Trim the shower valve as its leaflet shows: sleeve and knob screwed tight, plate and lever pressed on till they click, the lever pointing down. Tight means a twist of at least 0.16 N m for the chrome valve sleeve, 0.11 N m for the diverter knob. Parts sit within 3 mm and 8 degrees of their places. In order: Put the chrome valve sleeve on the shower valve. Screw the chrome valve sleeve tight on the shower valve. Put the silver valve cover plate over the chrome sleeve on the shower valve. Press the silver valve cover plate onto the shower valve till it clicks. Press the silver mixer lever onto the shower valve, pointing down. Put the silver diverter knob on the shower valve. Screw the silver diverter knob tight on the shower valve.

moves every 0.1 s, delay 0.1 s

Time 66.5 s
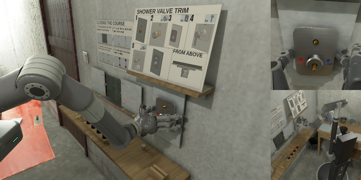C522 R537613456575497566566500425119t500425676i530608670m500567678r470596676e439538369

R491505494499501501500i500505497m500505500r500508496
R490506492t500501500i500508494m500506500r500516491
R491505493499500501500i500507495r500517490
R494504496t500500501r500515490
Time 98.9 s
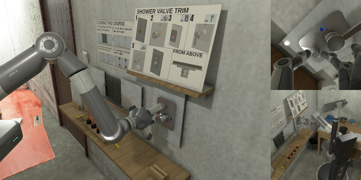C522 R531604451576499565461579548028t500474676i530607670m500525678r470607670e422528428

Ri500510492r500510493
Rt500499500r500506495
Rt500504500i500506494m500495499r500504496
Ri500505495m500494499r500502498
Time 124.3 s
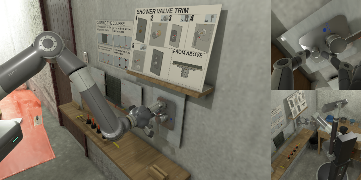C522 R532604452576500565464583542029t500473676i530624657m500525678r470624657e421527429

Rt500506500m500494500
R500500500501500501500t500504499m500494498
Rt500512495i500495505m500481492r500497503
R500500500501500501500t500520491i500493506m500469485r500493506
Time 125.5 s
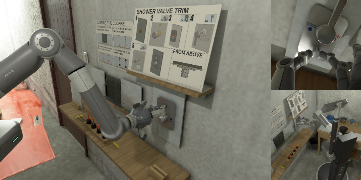C522 R532604452576500565437524574017t500479676i530607670m500519678r470606671e424523418

R499500500537500532500
R499500500538500532500i500495502
R499500500538499531500e505498477
R500500500535499529500i500497501
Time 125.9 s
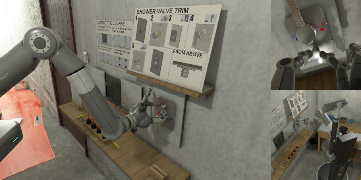C522 R532604452576500564444450566017t500479676i530600674m500519678r470603673e426520406

R499500500521500518500i500496502
R499500500507500506500
hold
hold
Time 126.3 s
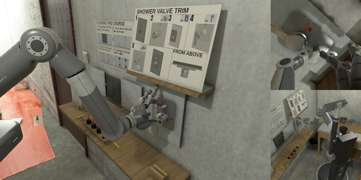C522 R532604452576500565463418543017t500479676i530595676m500519678r470603674e428520400

Rt500517493m500474489r500504498
R499500500498500499500t500506498m500491497r500501499
R499500500497500498500t500499500m500501500r500499500
R499500500494500495500t500498500i500501500m500502500r500499501
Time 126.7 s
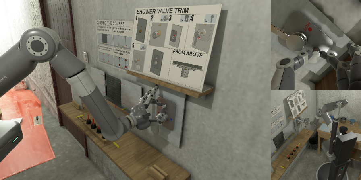C522 R532604452576500565463419544019t500478676i530594677m500520678r470604673e428520400

R500500500482500485500t500497500m500503500r500496502
R500500500469500474500t500496500m500503500
R500500500463500469500t500496500i500514492m500504500r500511493
R500500500462500468500i500516491m500503500r500516489
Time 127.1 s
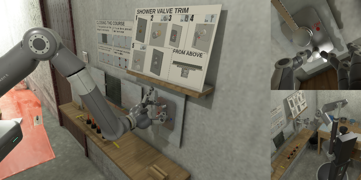C522 R532604452576500565443451566026t500474676i530596676m500523678r470600675e427520405

R500499500462500468500i500516490r500518487
R500499500463500468500i500515489r500511492
R500500500463500468500i500513490e494508529
R501500500463501468500i500511492r500505496
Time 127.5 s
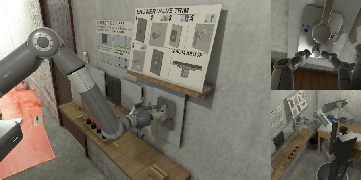C522 R532604452575501566436525573030t500472676i530616664m500526678r470617664e424522415

R500500501463501468500r500506495
R500500500466500470500i500502498
R500499500479500482500r500503497
Ri500502498
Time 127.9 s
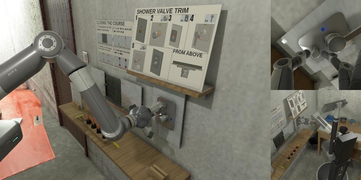C522 R532604452576501566462582543030t500472676i530622659m500526678r470624658e421527428

Ri500504496r500501499
Rr500503497
Rt500505500i500503497m500495500r500503497
Rt500506500
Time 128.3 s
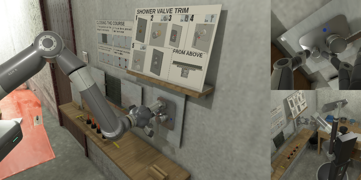C522 R532604452576501565463583542030t500472676i530622660m500526678r470622659e421527429

R500500499m500494500
R500500499501500500500t500506500m500494500
Rt500502499m500498499
R500500500501500501500t500509496i500502498m500486494r500502498
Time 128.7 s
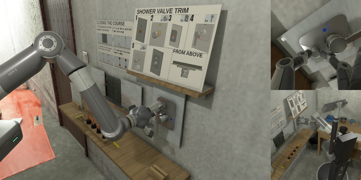C522 R532604452576500565463583543021t500477677i530621660m500521679r470621660e421527429

Rt500517493i500498501m500473488r500498501
R500500500501500501500t500523490i500495504m500466483r500494504
R500500499504500504500i500493505r500493505
R500500499517500515500t500523490i500495504r500495503
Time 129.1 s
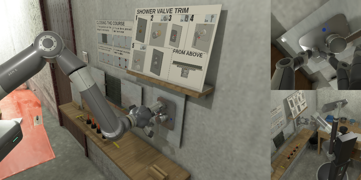C522 R532604452576501565461581544017t500479676i530614666m500519678r470613667e421527429

R500500499531500526500i500497502r500498501
R500500499537500531500r500501499
R499500499538500532500i500500499m500467484r500503498e505492476
R499501499537500532500
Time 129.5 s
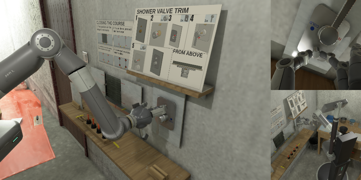C522 R532604452576500565439533572017t500479676i530607671m500519678r470604673e423523420

R499501500537500532500
R499500500538500532500
R499500500538500532500
R499500500537499532500
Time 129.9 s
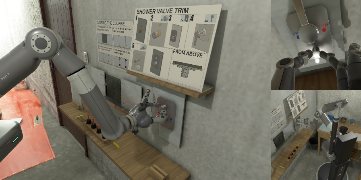C522 R532604452576500565441459570017t500479676i530603674m500519678r470605672e426521409

R499500500534499530500
R499500500521500518500
R499500500507500506500
hold
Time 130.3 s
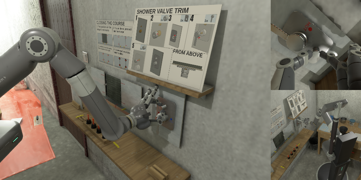C522 R532604452576500565463418544017t500479676i530603674m500519678r470605672e428520399

hold
Rt500517493i500504497m500475489r500502498
R499500500499500499500t500506498i500502499m500491497r500501499
R499500500498500498500t500499500i500501500m500501500r500501500
R499500500494500495500t500498500m500502500
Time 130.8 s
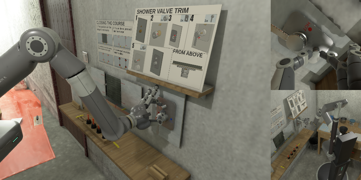C522 R532604452576500565463418544018t500479676i530602674m500520678r470602674e428520399

R499500500482500485500t500497500m500503500
R500500500469500474500t500496500i500499500m500503500
R500500501463500469500i500504498m500503500r500504498e494502528
R500499500462500468500i500510493r500509494
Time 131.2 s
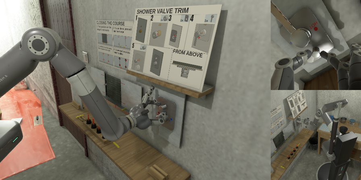C522 R532604452576500565446443563025t500475676i530602674m500523678r470605672e427520404

R500499500462500468500i500515490r500513491
R500500499463500468500t500499500i500512491r500514489
R500500500463500468500i500512491r500509493
R501500500463501468500i500506495r500507494e493510530
